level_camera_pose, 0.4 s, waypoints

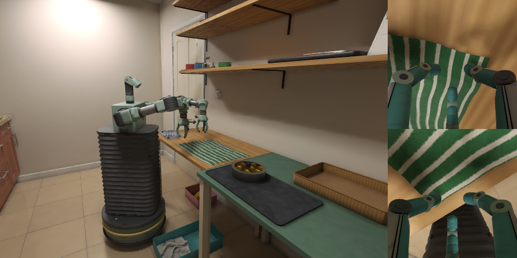R -82 443 1585, 0 100 -1, -59 0 -80, 41, tips 0 -29 146, 25 14 147, -25 14 147. L 81 442 1749, -1 100 -1, 30 1 95, 42, tips 0 30 147, 25 -15 146, -25 -14 147. Base. Camera 546, 0 24 97, 100 -1 0
R480611646500600499441500420041t500500500i500500500m500500500 L520610687499600499530501595042t500500500i500500500m500500500 B500500500

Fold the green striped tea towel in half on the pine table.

R473623659500600500431500427041 L537623693500600500523500597042t500499499
